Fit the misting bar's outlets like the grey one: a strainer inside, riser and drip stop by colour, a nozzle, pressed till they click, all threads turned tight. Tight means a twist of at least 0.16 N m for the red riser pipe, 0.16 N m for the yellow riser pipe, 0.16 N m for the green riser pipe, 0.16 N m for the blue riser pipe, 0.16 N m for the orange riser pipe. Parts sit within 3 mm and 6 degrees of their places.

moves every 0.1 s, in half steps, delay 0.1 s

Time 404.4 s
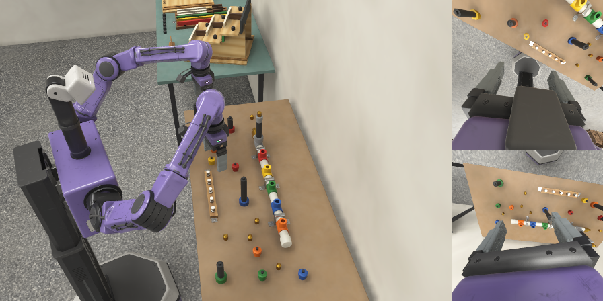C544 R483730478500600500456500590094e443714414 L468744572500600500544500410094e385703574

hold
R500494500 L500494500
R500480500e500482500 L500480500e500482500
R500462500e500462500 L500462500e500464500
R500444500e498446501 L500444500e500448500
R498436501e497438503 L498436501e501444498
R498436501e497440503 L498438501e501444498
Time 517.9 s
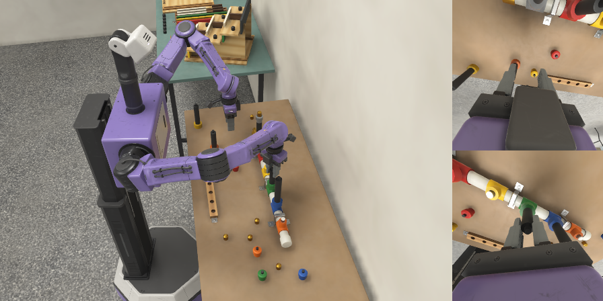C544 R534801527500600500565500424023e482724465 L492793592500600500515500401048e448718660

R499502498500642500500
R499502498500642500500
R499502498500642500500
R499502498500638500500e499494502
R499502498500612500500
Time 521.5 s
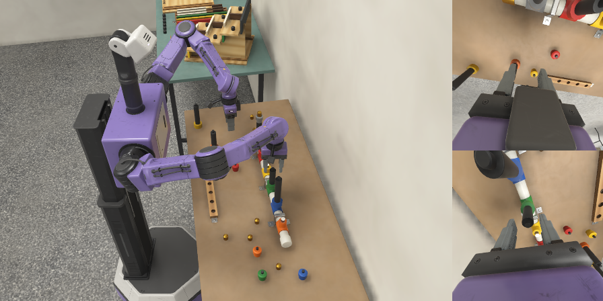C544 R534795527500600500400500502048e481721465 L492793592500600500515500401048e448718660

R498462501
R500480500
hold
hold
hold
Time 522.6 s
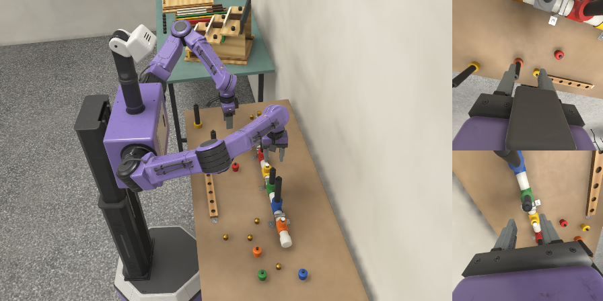C544 R535787534500600501400500496048e483717470 L489793597500600500521500402048e441718663

R499498504 B500500564
B500500557
B500500542
L501500496 B500500524
hold
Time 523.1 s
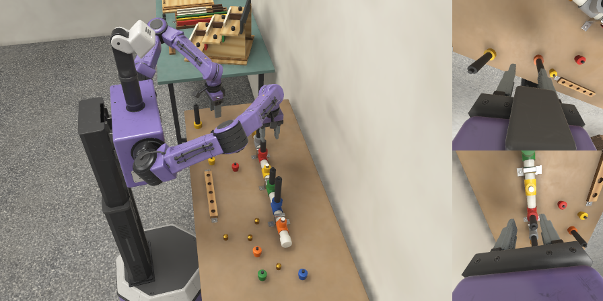C544 R533786564500600500403500476048e496717490 L475793616500600500541500409048e414718670

R503502495 L503500495
R501500496
hold
hold
hold
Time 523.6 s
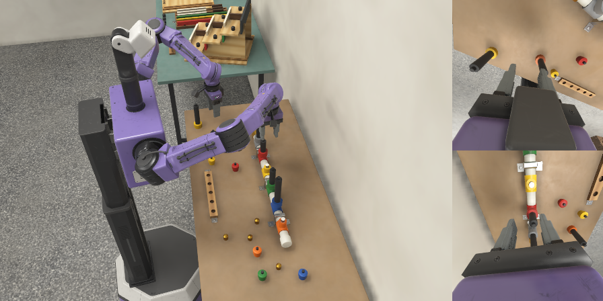C544 R533787565500600500403500474048e497717491 L474793616500600500542500409048e412718670

hold
hold
R486502508500492500500 L491496513500502500500
R469504516500484500500 L480490532500504500500
R446506531500470500500 L463484557500510500500
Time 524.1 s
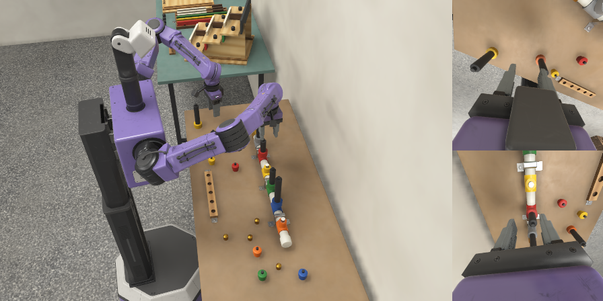C544 R532787566500600500404500473048e497717491 L474793617500600500542500409048e412718670

R426506542500458500500 L452478577500514500500
R407508554500442500500 L440472594500518500500
R394510559500430500500 L432470605501522502500
R386512563500420500500 L428468612501524502500
R385512565500414500500 L427470614501526502500e402662491
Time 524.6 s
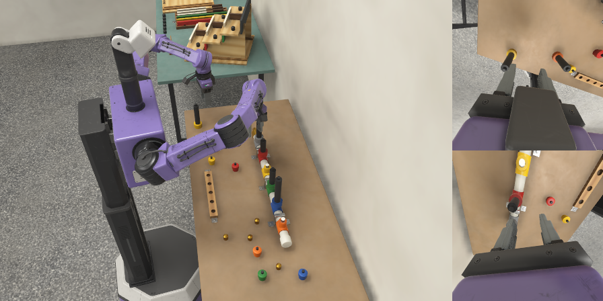C544 R515788575500600500419500441048e496716495 L463788634501600499532499405048e392733676

R383514566500410500500 L427470616502526501500e417638476
R385514565500410500500 L429474614502524501500e423596468
R383512566500410500500 L439488599502518501500e436564469
R382512564500414500500 L452506577502512501500e447542473
R384512564501420502500 L469522547e466524480
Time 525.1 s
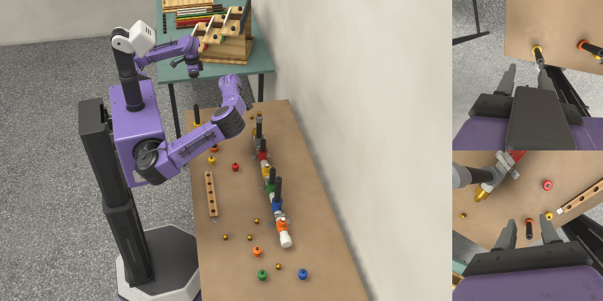C544 R492791589501600500469500405048e493716506 L450783655501600499516499401048e375759672

R394516559501430502500 L484526525
R415526547501444502500 L494520508502502501500
R439538535500460500500
R464540520 L500504500
R484534508502490499500
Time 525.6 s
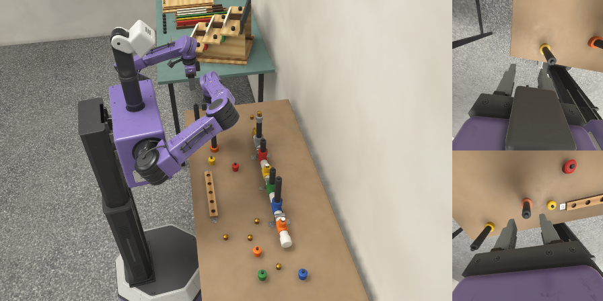C544 R473796599500600499511499401048e489718519 L447787660500600500514500401048e370763669

hold
R500510500
hold
hold
hold
R501518498
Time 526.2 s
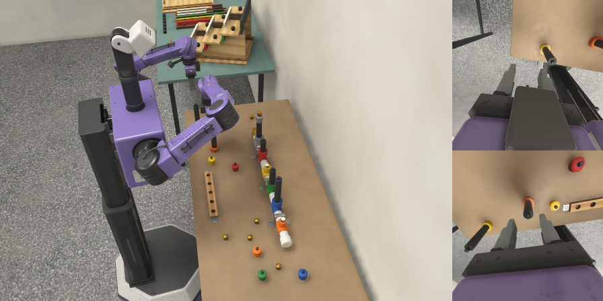C544 R472799600500600500514500401048e488720521 L447787660500600500514500401048e370763669

R501536498
R501558498
R502566499
R502562499
R500548500
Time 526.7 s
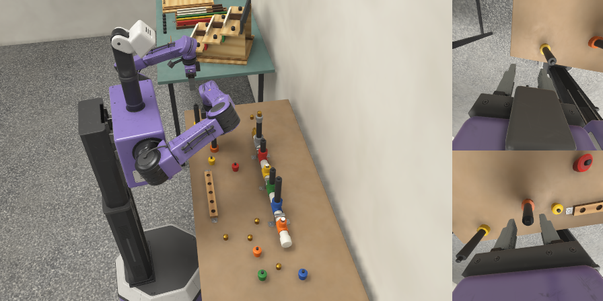C544 R473808599500600500514500401048e489724522 L447787660500600500514500401048e370763669

R499528498
hold
hold
hold
R500500500500500500460
R500500500500500500460
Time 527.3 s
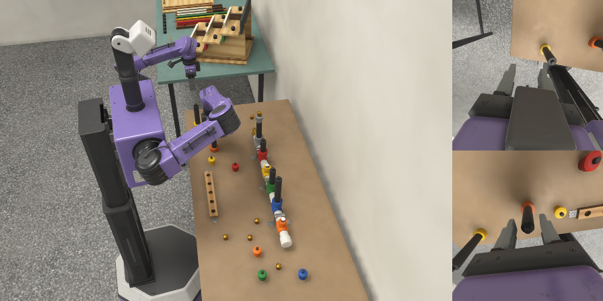C544 R473813599500600500514500401048e490728523 L447787660500600500514500401048e370763669

R500500500500500500463
hold
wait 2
R499482498
R503462495500498500500 L501500496
R511436480500494500500 L504502482
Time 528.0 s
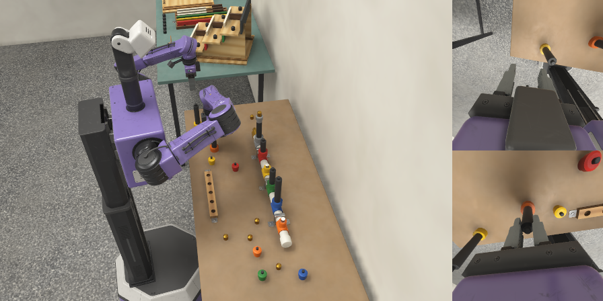C544 R473812599500600500514500401023e490727523 L447787660500600500514500401048e370763669

R523422461500488500500 L507502463
R537420430498478501500 L512504437
R552426406498472501500 L516506419
R562434389498466501500e520448381 L516520419
R566438381501464502500e514452372 L513532432
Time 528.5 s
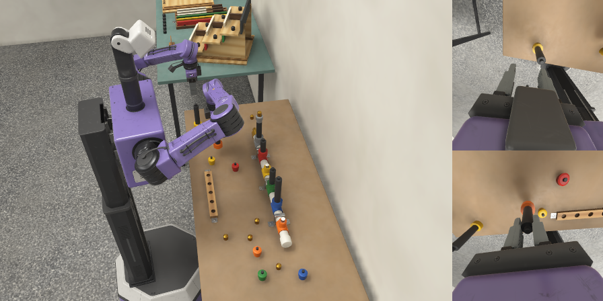C544 R479797588501600500526500403023e492719512 L449788650500600500514500401048e372761670

R567440379498462501500e507458368 L509538456
R565440379498460501500e498466368 L505534478
R565440379498458501500e491472370 L500524492
R565440379498456501500 L499512498
R567442379498454501500
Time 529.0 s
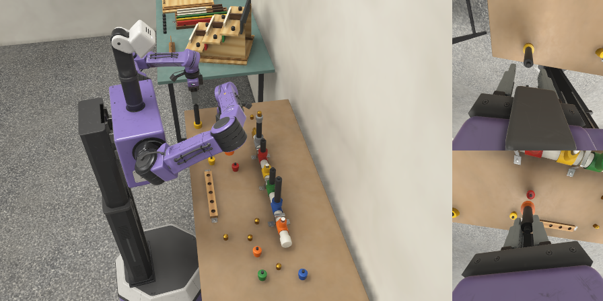C544 R492785565500600501551501414023e494711485 L450794643500600500514500401048e374759672

R567442379498454501500
R567442379498454501500
R567440379498454501500
R567440379498452501500
R567440379500452500500
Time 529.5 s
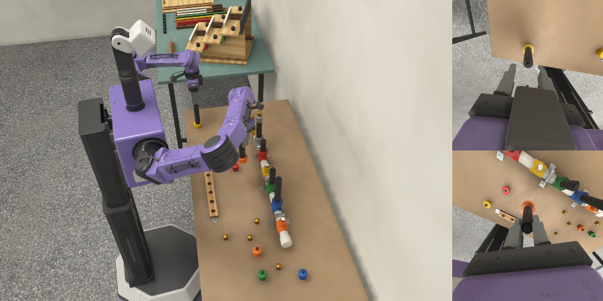C544 R506773540500600500575500434023e488708461 L450794643500600500514500401048e374760671

R567442379500452500500
R567442379498454501500
R569442378498454499500
R569440378498454501500
R569440378498456501500
